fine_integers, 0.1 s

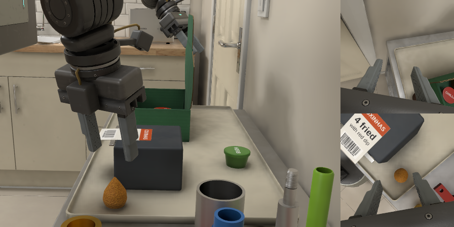R 411 -391 948, 12 23 -97, 87 -49 -1, 55. L 573 219 1021, 61 -27 -75, -41 -91 0, 52. Base. Camera 484 -919 1147, 2 96 -27, 100 -1 3
41113,-39124,94770,-25806,-14988,-3379,5500,57307,21938,102101,27431,-5862,10491,5212,0,0,0

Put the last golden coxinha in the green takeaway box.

41468,-39225,93647,-25857,-15007,-3406,5500,57301,22000,102084,27425,-5859,10493,5212,-15,0,-1
